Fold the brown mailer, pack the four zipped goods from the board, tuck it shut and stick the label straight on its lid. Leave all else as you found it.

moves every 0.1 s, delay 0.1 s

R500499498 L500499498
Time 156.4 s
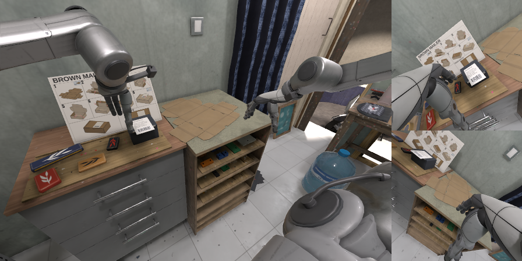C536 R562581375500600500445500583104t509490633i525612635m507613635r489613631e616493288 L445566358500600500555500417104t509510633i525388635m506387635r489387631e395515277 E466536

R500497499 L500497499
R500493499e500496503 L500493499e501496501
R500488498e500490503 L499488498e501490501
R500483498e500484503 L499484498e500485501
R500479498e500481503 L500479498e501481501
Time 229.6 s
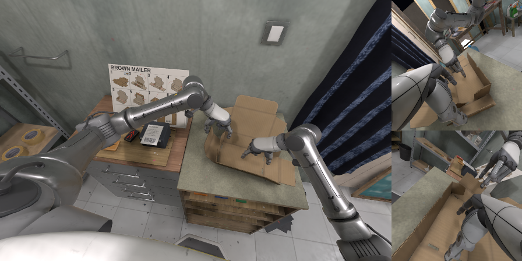C550 R567653335499600501409499541068t509492633i517603637m507547580r489543572e609626248 L526632356501600500403501526051t511495634i517403636m507453580r489456571e421599331 E515550

R521485456502518503500e505508445 L534498492501506503500t500493500i500510500m500500499r500500499
R521485457502518503500e502506445 L530505493501505502500t500499500i499500500m500501500r500501500
R520485458501518503500e498505446 L523513495501504502500r500501500
R518488457501519503500 L513521497
R515492459502519504500t501503500i500499500 L504526498t500501500i500499500
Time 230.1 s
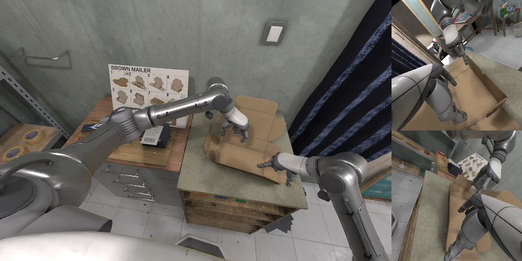C550 R577645313495600506428492568072t509490633i517610635m507547580r489543572e609631219 L541636353496600501406496535048t511493634i516405636m507453580r489457571e438597336 E515550

R508500466503518504500t501507501i500496501 L499528498r500499500
R502508473504517503500t502509500i500493500 L498528499
R499514478505517503500t502510500i500493499e455510456 L499528500
R498516480505516503500t502510500e451509460 L499528500
R498510487504510502500t501505500i500494499e468505476 L499527499
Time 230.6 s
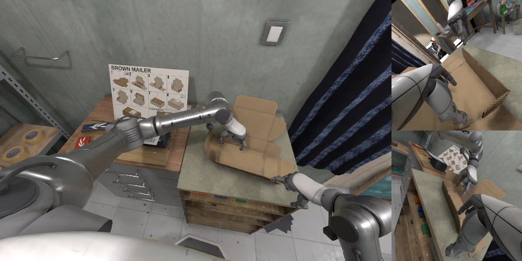C550 R580648298491598516455481587056t511501634i517599636m507547580r489543572e595634191 L542651353496600501406496535048t511494634i516405636m507453580r489456571e440603332 E515550

R499503495502504500500t501505500i500497500e488502492 L498526499
Rt500504500i499496500 L499520500
Rt501516500i500485500m500500498r500500498 L500513500
Rt500504500i500496500m500499500r500500499 L500509499
R498500499t500498499i500502499m500500501r501500500 L499509499
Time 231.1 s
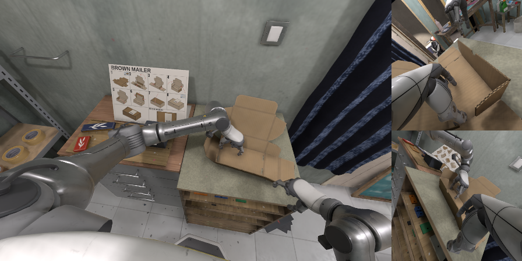C550 R580650296491598519460479589038t513514634i516588636m507547579r489543571e586635184 L542661353497600501406496535048t511494634i516406636m507453580r489456571e442608329 E515550

Rr500500501 L498512499i500498500
L498515499
L498515500
Li501496500
hold
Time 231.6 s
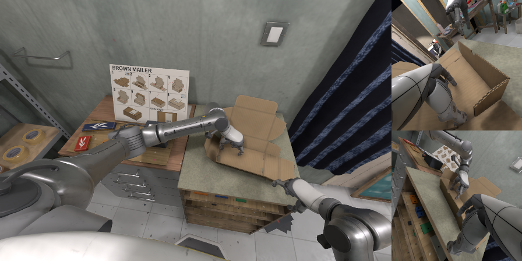C550 R580650297491598519460479589046t512508633i516594635m507547581r489543571e587636186 L543662354500600501406500535047t511494634i516407635m507453580r489456571e442609329 E515550

hold
L498514499i501496501
Li501495501
R501500501
R502500502 Li500494501
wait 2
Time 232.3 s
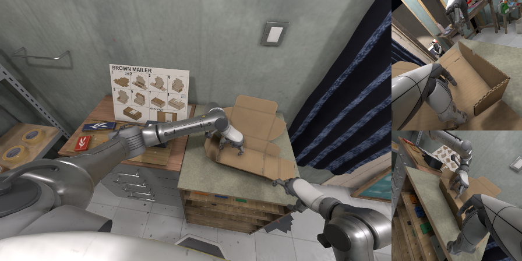C550 R581650298491598519460479589046t512508633i516594635m507547581r489543571e587636186 L543662354500600500406500535047t511493634i516407635m507453580r489456571e442609329 E515550

R500500500 Li500493501
R501502501 Li500493500
R507513505 Li500492500
R514524510499499500500 Lt500499500i500495500
R517524514 Lt500489500i500507500m500500498r500500498
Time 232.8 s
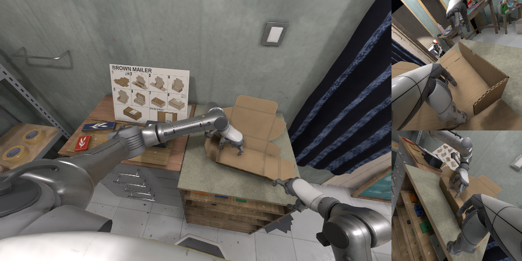C550 R583654299491598519460479589046t512508633i516594635m507547581r489543571e588636187 L543662354501600500406501535047t511493634i516406636m507453580r489456571e442609329 E515550

R516516517499500500500 Lt501480499i501517499m500500496r500500497
R514505520498500499500 Lt501478498i501520498r500500497
R510497522497500498500e511503528 Lt500485499i501515499m500500496r500500497
R504493525496500498500e509504533 Lt499497500i501508500m500500497r500500497
R497493526495500497500e507505535 Lt498508501i501503501m500500497r500500497
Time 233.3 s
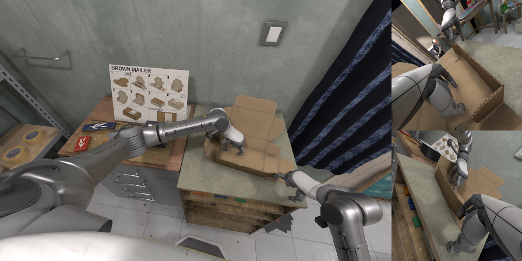C550 R589659309492599515459483589046t512508633i516593635m507547581r489543571e593636196 L543662354500600500407500535027t514476633i516412635m507453575r489456567e442609330 E515550

R490494525495500497500 Lt497510501i500500501m500500497r500500497
R485494522495500497500 Lt497512501i500498501m500500497r500499497
R481495518495500497500 Lt497511501i500498501m500499498
R478497514495500498500i500502500 Lt498510500i500498500m500499500r500499500
R475500509497500499500 L494515500501500504500t498510500i500497500m500500502r500500502
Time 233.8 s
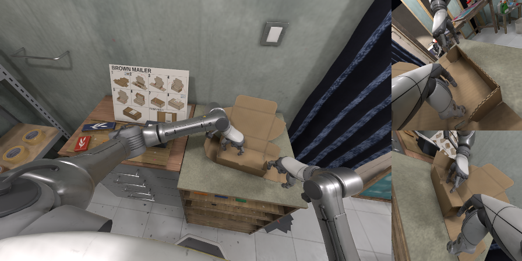C550 R582656320497600505458494591046t512508633i516593635m507547581r489543571e595639216 L543662354500600501406500535035t513482634i516410635m507453571r489455563e442609329 E515550

R475501504498500499500i500502500 Lm500500504r500501503
R476503499 Lr500501503
R478505495i500502500 Lt498508500i500498501m500500503r500501503
R484506493 Lm500500502
R490505494 Li500498501m500500502r500500502
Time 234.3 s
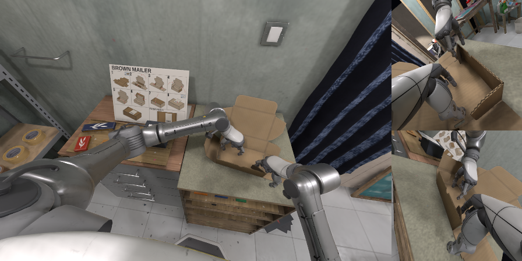C550 R571657320498600503458496591046t512508633i516594635m507547581r489543571e589641217 L543662354500600501407499536039t513486634i516408634m507453576r489456567e442609329 E515550

R492504495 Lt499505500m500500502
R496503497
R512496505e505499506 Lr500500501
R529489511
R540491506i500499500 Lt499505500i501498501
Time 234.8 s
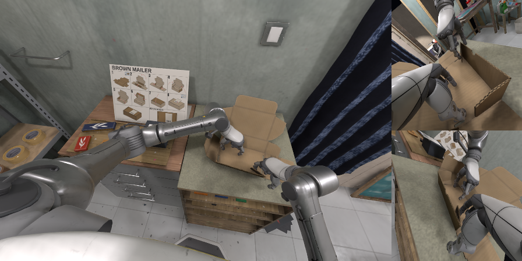C550 R572657320498600503458496591047t512508633i516596635m507547581r489543571e588641216 L543662354500600501407500536040t512487634i516408635m507453578r489456569e442609330 E515550

R541498496
R526501494
R509500497i500499500
Lm500500501
hold
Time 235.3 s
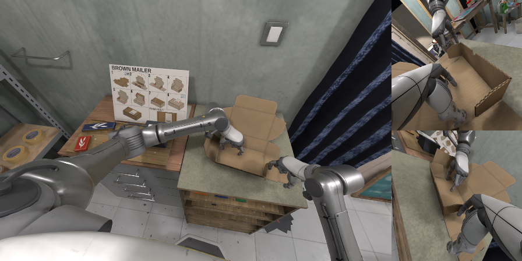C550 R586656319498600503458496591047t512508633i516594635m507547581r489543571e597638215 L543662354500600501407500536043t512489634i516408635m507453578r489456569e442609329 E515550

hold
hold
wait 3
R518500516500500505500
R537498531500499510500e522490528
R546497538500499512500
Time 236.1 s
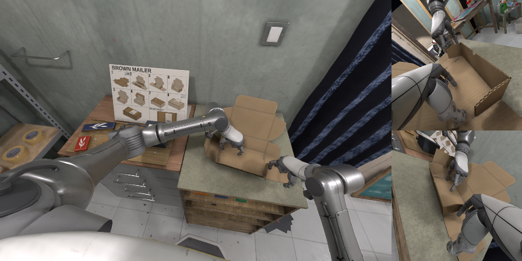C550 R588656321495600503458495591046t512508633i516594635m507547581r489543571e599637217 L543662354500600501407500536043t512489634i516407635m507453579r489456569e442609330 E515550

R545497538500499512500
R540501539499500511500
R532506538498500509500
R514510533497500505500
R497511526496500502500
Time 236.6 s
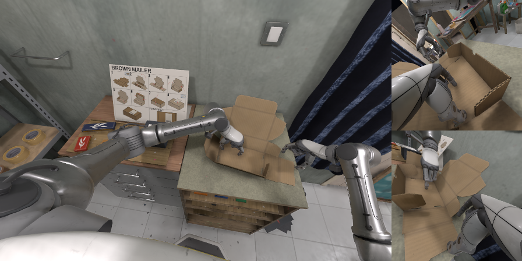C550 R609656341474597501458488590046t512508633i516594635m507547581r489543571e611628238 L543662354500600501407500536044t512490634i516408635m507453579r489456569e441609329 E515550

R485506510500500500500
R481501493504501499500
R481499480506501498500e485516473
R484498477506501497500e485515470
R482496479503501494500e488511475
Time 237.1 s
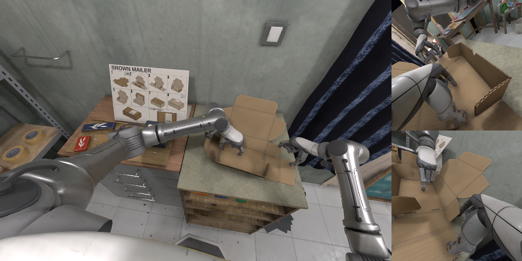C550 R602658342474596504459485590047t512508633i515595634m507547581r489543571e606632235 L543662354500600501407500536044t512490634i516407635m507453579r489456569e442609329 E515550

R477494484500501491500i501499500e490508484
R473493490498500489500e490507494
R471494496498500489500i501500500
R471496503498500490500
R472498509498500491500
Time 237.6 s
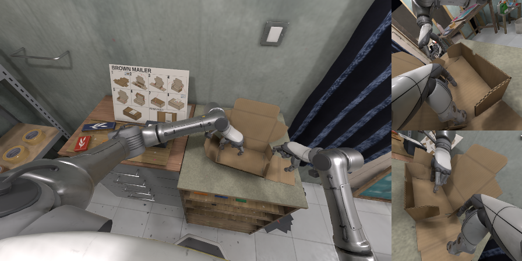C550 R592655336489599505459491591046t512508633i516593634m507547581r489543571e602635231 L543662354500600501407500536044t512490634i516408635m507453579r489456569e442609329 E515550

R475501514498500494500
R479504517i501501500
R487506515500500499500
R492507511
R495506510
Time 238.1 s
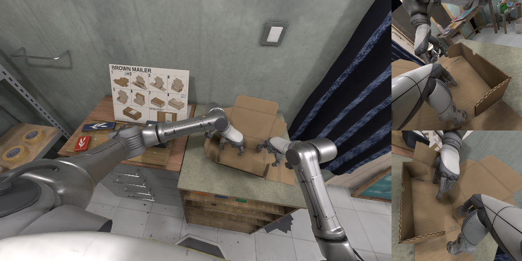C550 R581656343498600503458497591046t512508633i517593635m507547581r489543571e596637238 L543662354500600501407500536044t512490634i516407635m507453579r489456569e442609329 E515550

R498504507i500502500
R507496492
R518488478i499502500
R530491475e516497478
R535498481500500502500e516495481
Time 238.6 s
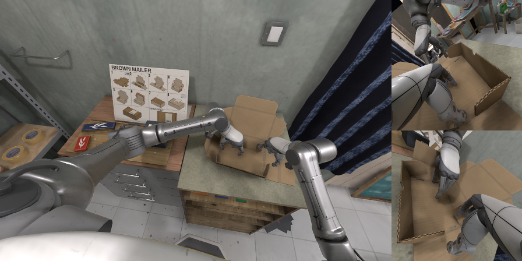C550 R583655341499600503458497591047t512508633i517594635m507547581r489543571e598636236 L543662354500600501407500536044t512490634i516407635m507453579r489456569e442609329 E515550

R526502490498503507500i500499500
R513501497497506513500
R506501500496508516500
R505501500496508517500
R505501500497508517500
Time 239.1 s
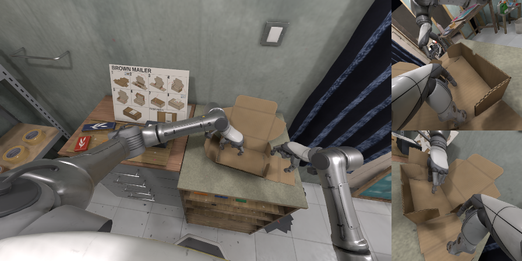C550 R593655335479598500468493594046t512508633i516594635m507547581r489543571e601635231 L543662354500600501407500536044t512490634i516407635m507453579r489456569e442609329 E515550

R504501500497508516500
R504501500496508516500
R504501501496508517500
R504501500497508517500
R504502500497508517500
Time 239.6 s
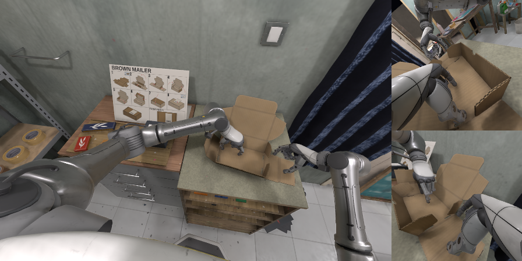C550 R594655335452588500483491598046t512508633i516594635m507547581r489543571e599636231 L543662354500600501407500536044t512490634i516407635m507453579r489456569e442609329 E515550

R504502500497508516500e491504502
R504502500496508516500
R504502499496508517500
R503502499497508517500
R503503499497508516500
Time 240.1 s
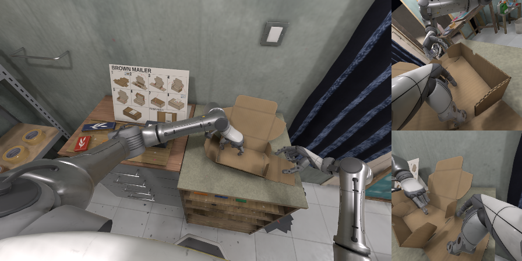C550 R596655335426567505502495600046t512508633i516594635m507547581r489543571e594638231 L543662354500600501407500536044t512490634i516407635m507453579r489456569e442609329 E515550

R503503499496507515500
R502501500498505510500
hold
R500500500
hold
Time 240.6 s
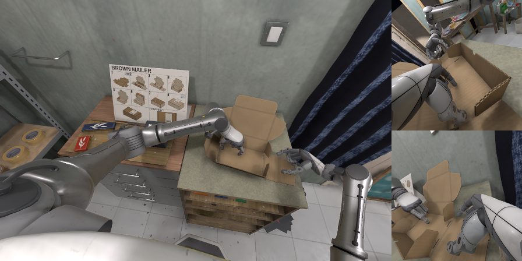C550 R596655335415552510511500599046t512508633i516594635m507547581r489543571e592639231 L543662354500600501407500536044t512490634i516407635m507453579r489456569e442609329 E515550

Ri500501500
Rt499494501i501508499m500501505r500500501
Rt497479499i503525493m498514524r499501514
Rt495464491i506538484m498550540r497526542
Rt495463484i507535482m499580530r498574545
Rt497473484i506523486m501580508r498597521
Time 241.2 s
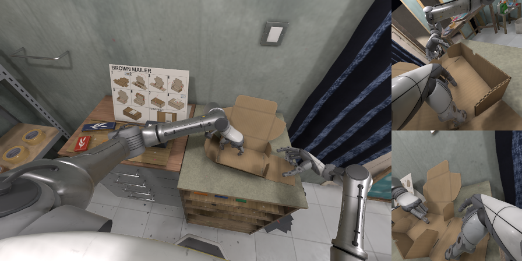C550 R596655335416553510511500599102t508481629i520624625m504574615r488553601e592639231 L543662354500600501407500536044t512490634i516407635m507453579r489456569e442609329 E515550

Ri503513490m502550492r502575496
Rm501521491
Rt500496495r502509494
hold
R494502506501500506500t500499498
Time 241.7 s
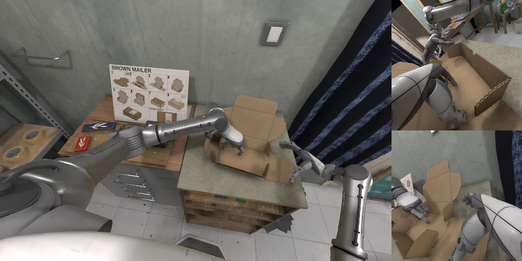C550 R596655335416553510511500599104t506462616i525642612m506642613r488641609e592639231 L543662354500600501407500536044t512490634i516407635m507453579r489456569e442609329 E515550

R486505514502501513500
R480506519503502516500
R478506519503503515500
R477504515503502510500e491502505
R476503510503501504500e494502498
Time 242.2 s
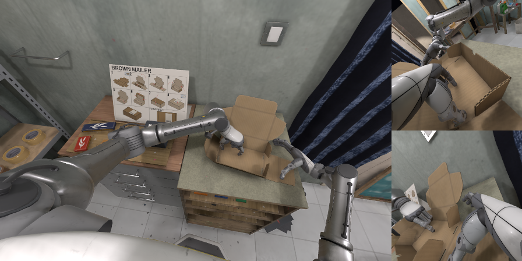C550 R588657342407534513514498599104t506461615i525642611m506642612r489643609e587640236 L543662354500600501407500536044t512490634i516407635m507453579r489456569e442609329 E515550

R479503502503501500500e495503491
R482503495503501499500e497503484
R487502489503501499500e497503481
R490502485503501500500i501499501e493504481
R492502484503501500500e495503480
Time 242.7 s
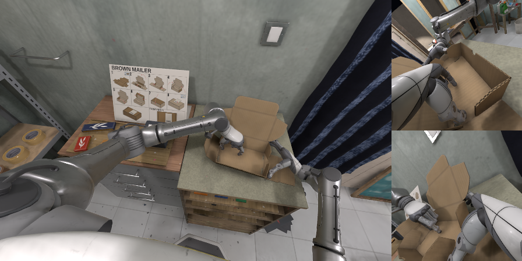C550 R578658342406531517516493599104t506461615i524643611m506642612r489643609e584642230 L543662354500600501407500536044t512490634i516407635m507453579r489456569e442609329 E515550

R492502485503502500500e501501477
R493502489503506500500e495502476
R493502493501512500500i500499502e486504475
R495501497500511500500e487503481
hold
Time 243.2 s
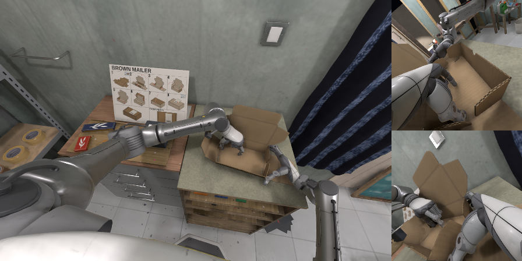C550 R574659336409530528525488596104t506461615i526644611m506642612r489643609e580643218 L543662354500600501407500536044t512490634i516407635m507453579r489456569e442609329 E515550

Ri499496503
R500501499t500501500i499496503r500499501
Rt500504503i499497502m500496504r500496504
Rt501507506m500493507r500493507
Rt501509509m500490510r500490509
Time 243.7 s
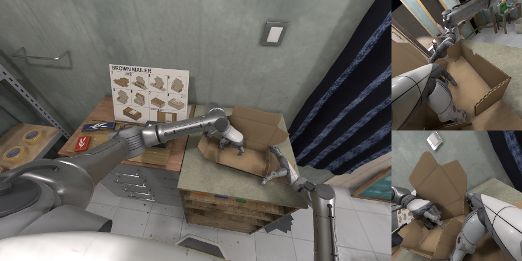C550 R574659336410530531529488595104t506462616i525644611m506640614r489640611e579644216 L543662354500600501407500536044t512490634i516407635m507453579r489456569e442609329 E515550

Rt501512510m501495506r500489510
Rt499507506i499495504m501499500r500499501
R499501500t498505501i499490506m500496499r500500499
Rt496512503i499486508m500493500
Rt496512504r500497501
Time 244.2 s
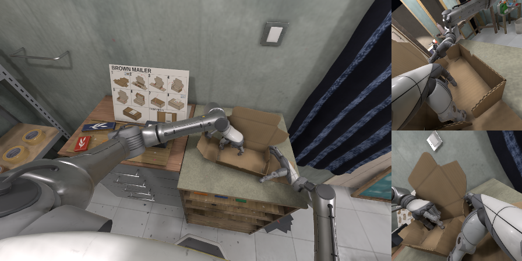C550 R574659336410530532529488595104t506471624i525642613m506637618r489635617e579644216 L543662354500600501407500536044t512490634i516407635m507453579r489456569e442609329 E515550

Rt497516506i500486508m500491504
Rt498519507i499488507m500493504
R498501500t498517507r500498501
R499501500t498517507
R499501500t497516507i499489507m500493503r500498501
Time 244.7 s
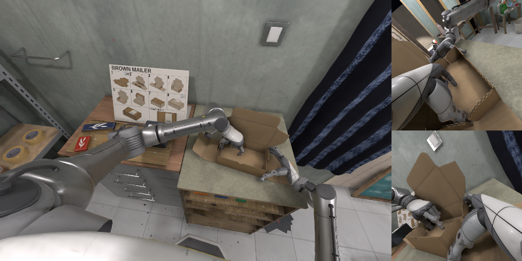C550 R575659336410530531529488595104t507477626i526635617m507633620r489632618e580644216 L543662354501600501407500536044t512491634i517408635m507453579r489456569e442609329 E515550

R500501499t497515505i499488507
R501501499t497514505
R501502499t497513504r500498501
R501501499t497513504m500493502
R501501499t497513504
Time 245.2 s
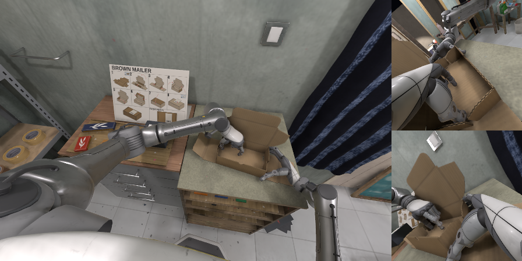C550 R575659336410530531529488595104t508479627i526635618m507633621r489631618e580643216 L543662354500600501407500536044t512490634i517408635m507453579r489456569e442609329 E515550

Rt496512504r500498501
Rt496512504
Rt496512504
Rt496512504
R501502499t496512504
R502502499t496512504r500498501
Rt496512504m499493502
R502501498t496512504
Rt496512505
Rt496512505r500498501
Rt496511504
